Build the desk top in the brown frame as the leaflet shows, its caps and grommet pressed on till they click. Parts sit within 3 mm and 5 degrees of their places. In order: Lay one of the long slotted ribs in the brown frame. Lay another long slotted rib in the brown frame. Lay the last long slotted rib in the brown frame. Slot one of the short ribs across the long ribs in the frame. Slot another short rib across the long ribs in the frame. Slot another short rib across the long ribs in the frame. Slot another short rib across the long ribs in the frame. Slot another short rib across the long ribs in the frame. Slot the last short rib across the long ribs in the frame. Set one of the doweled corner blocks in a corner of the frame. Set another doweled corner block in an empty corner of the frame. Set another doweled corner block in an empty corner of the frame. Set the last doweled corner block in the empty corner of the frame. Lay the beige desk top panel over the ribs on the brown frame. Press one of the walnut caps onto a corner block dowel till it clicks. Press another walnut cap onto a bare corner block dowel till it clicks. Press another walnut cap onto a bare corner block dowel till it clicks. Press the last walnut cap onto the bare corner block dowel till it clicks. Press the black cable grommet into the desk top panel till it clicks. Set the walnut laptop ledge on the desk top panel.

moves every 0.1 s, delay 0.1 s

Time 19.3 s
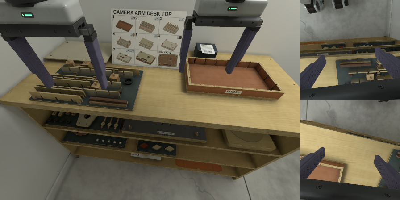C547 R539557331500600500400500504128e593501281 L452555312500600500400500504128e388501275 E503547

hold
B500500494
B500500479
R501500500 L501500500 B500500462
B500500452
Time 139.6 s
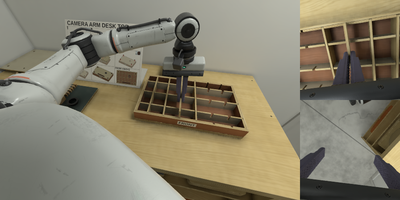C546 R611577218500600500472500596128e606528145 L529596343511599495403512521005e448544342 E541546

L500503500502500505500
L500504499502500506500
L500505499502500505500
L500506499501500504500
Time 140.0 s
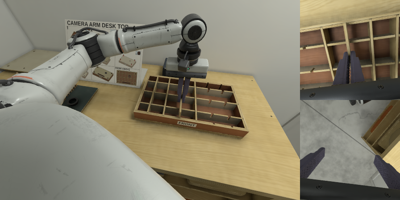C546 R611577218500600500472500596128e606528145 L530598342503600497402504521005e453543342 E541546

L500505500500500503500
L501505500500500503500
L500505499
L500505498
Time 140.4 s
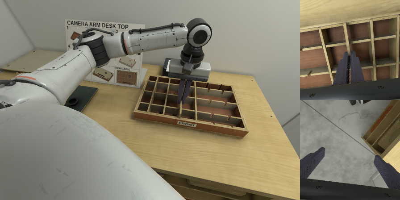C546 R611577218500600500472500596128e606528145 L530600342499600498402499521005e456544342 E541546

L500504499
L501503501500500500500
L501504501
L500505500
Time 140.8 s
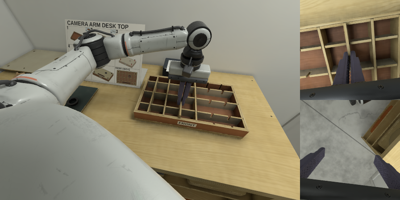C546 R611577218500600500472500596128e606528145 L530602342499600498402499521005e456545342 E541546

L500506500
L500505500
L500505500
L500505500
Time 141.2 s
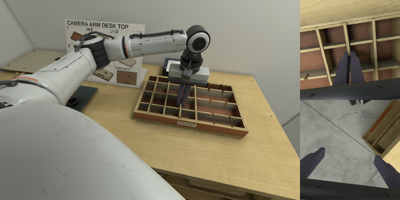C546 R611577218500600500472500596128e606528145 L530604342499600498402500521005e456546341 E541546

L500505500
L500505499500500500500
hold
hold
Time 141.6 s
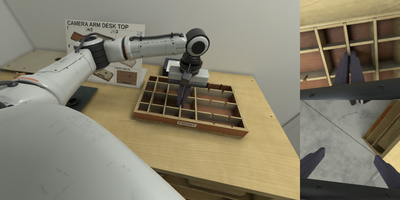C546 R611577218500600500472500596128e606528145 L530606342500600500402500521005e456546341 E541546

L500500500500500500500
hold
hold
hold
L500500500500500500515
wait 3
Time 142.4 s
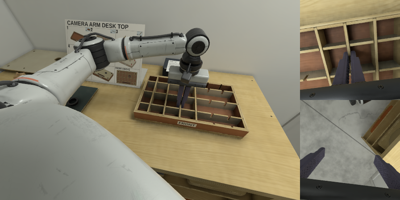C546 R611577218500600500472500596128e606528145 L530605342500600500402500521020e456546341 E541546

hold
L500493500499500500500
L500483500
L495474500499499500500
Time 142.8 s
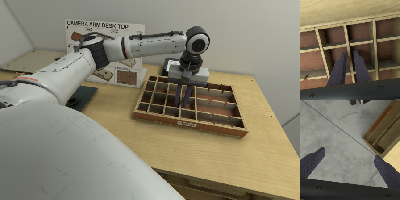C546 R611577218500600500472500596128e606528145 L530602342500600499402500521020e456545341 E541546

L486469499500497501500
L467477499500492501500
L448491498500487500500
L437499498500485500500
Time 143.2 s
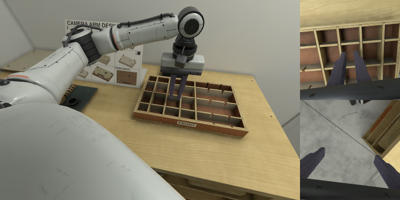C546 R611577218500600500471500596128e606528145 L513593341500600499400500506020e443542342 E541546

L435500498499485501500
L435500497499484501500
L434500497500484501500
L433500498500484501500
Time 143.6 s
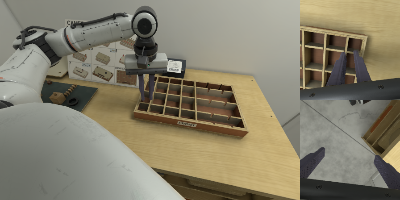C546 R611577218500600500472500596128e606528145 L487593340500600499401500486020e414540334 E541546

L433499498499484501500
L434499499499484501500
L434500500500485501500
L434500500500485501500e457485445
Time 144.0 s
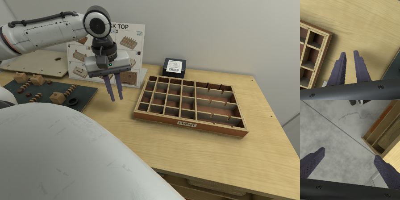C546 R611577218500600500472500596128e606528145 L458592340500600499407500462020e389533313 E541546

L434499499499484501500e465489444
L435499498499484501500e472492445
L434499497500485501500
L434499496501485501500
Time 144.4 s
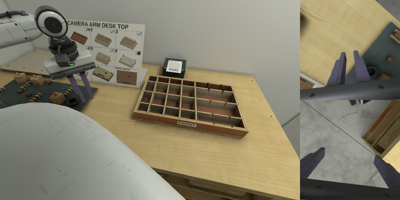C546 R611577218500600500472500596128e606528145 L425592339500600499421499439020e376529288 E541546

L434499494500484501500
L435499494500484501500e494497457
L435500495500484501500e497500465
L435499496500484501500e499499472
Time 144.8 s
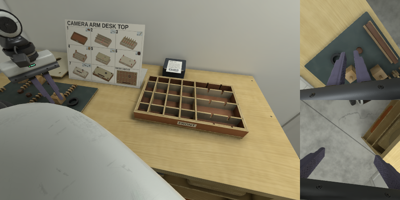C546 R611577218500600500472500596128e606528145 L400592337500600499436499423020e372527268 E541546

L434499497500484501500e500499480
L434499497500484501500
L435499497500485501500
L435499498500485502500
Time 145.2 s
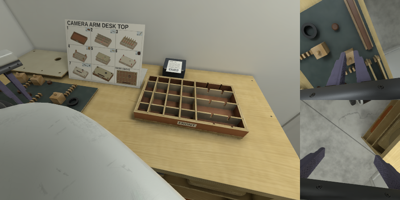C546 R611577218500600500472500596128e606528145 L371591335501600499456499410020e372526261 E541546

L435500498500484502500
L441501499500485501500
L449503499500487501500
L467509500500492502500
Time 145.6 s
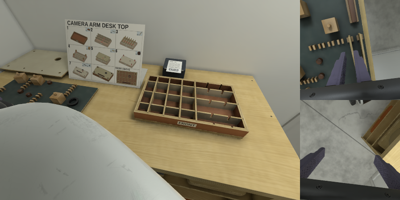C546 R611577218500600500472500596128e606528145 L345592334501600498477499403020e372527265 E541546

L485516501
L496513502
hold
hold
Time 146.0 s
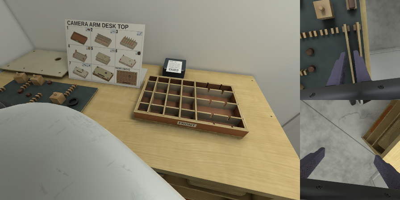C546 R611577218500600500472500596128e606528145 L341597334500600498480498402020e372528266 E541546

hold
hold
L500506501501500499500
L499513502502500499500
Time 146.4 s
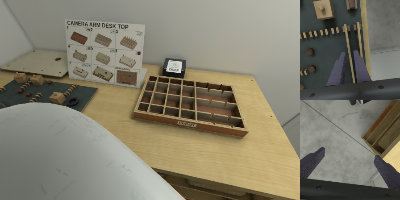C546 R611577218500600500472500596128e606528145 L341598334500600499480499402020e372529266 E541546

L499517502
L499518501
L500517500
L500513500
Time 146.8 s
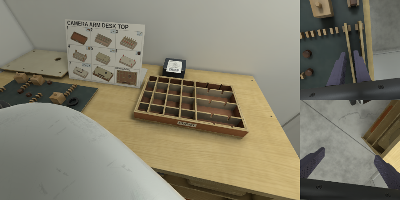C546 R611577218500600500472500596128e606528145 L340605334500600500480500402020e372532266 E541546

L500507500
hold
hold
L500500500500500500480
hold
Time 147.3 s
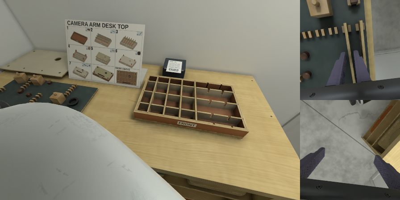C546 R611577218500600500472500596128e606528145 L340607334500600500480500402020e372533266 E541546

hold
hold
hold
hold
L500490500
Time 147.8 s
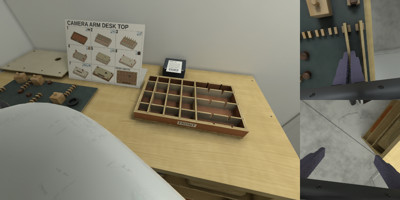C546 R611577218500600500472500596128e606528145 L340607334500600500480500402005e372533266 E541546

L500479500
L500468500
L503463500
L517468500500503500500
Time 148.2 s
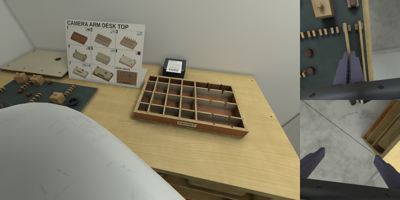C546 R611577218500600500472500596128e606528145 L340596334500600500480500402005e372528266 E541546

L534477500500507499500e500494491
L549488500499511499500
L559496500499513499500
L565500501499513498500
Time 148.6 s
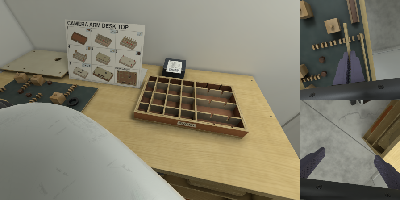C546 R611577218500600500472500596128e606528145 L357588335500600500468500405005e373526261 E541546

L566500500499513497500
L565500500499513497500
L565500501500514498500e500502511
L566500502500514498500e499504516
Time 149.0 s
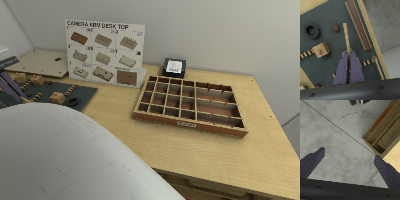C546 R611577218500600500472500596128e606529145 L386588335502600499450500414005e373525262 E541546

L566499502499513497500e499504523
L566499503499513497500e501503532
L565500504499513498500e503504539
L565500505500514498500
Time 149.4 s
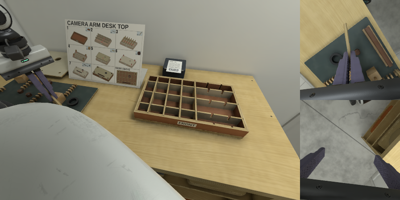C546 R611577218500600500472500596128e606528145 L414587336504600497433500426005e373526276 E541546

L565500507500514497500
L565499506500513497500
L565499504500513498500
L565499502500513498500
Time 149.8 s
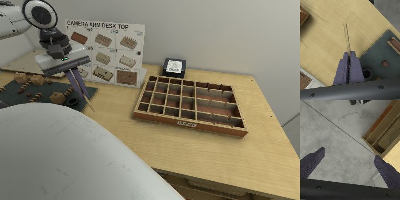C546 R611577218500600500472500596128e606528145 L443587338505600496419502441005e381529300 E541546

L565499499500513497500
L564500496501513497500
L564499495501513498500
L565499496500513498500
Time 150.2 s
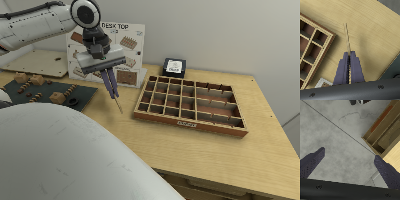C546 R611577218500600500472500596128e606528145 L472587337507600495409504459005e399536324 E541546

L565499496500513497500e557511538
L565499497501513497500e559506531
L565499498501514497500
L565499499501514497500
